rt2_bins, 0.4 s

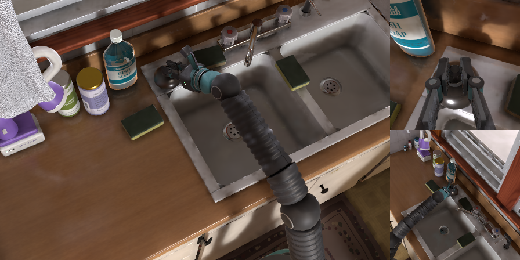R 798 150 254, 82 33 -47, 37 -93 0, 14. Camera 95 497 1407, 37 -25 -89, -46 -88 5

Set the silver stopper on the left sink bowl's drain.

0 62 97 126 127 133 150 255
